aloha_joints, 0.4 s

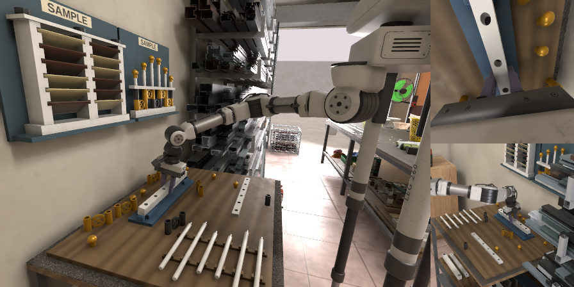R joints 45 86 -108 87 79 -66 137, 829 -26 59, 17 -2 -98, 98 -1 17, 24. Torso joints 645. Base. Camera 448 700 447, 25 -94 -24, -96 -26 4
[0.785, 1.506, -1.881, 1.521, 1.372, -1.148, 2.386, 0.22, 0.645, 0.000, 0.000, 0.000]

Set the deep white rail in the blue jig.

[0.794, 1.494, -1.879, 1.526, 1.375, -1.143, 2.383, 0.00, 0.645, 0.000, 0.000, 0.000]
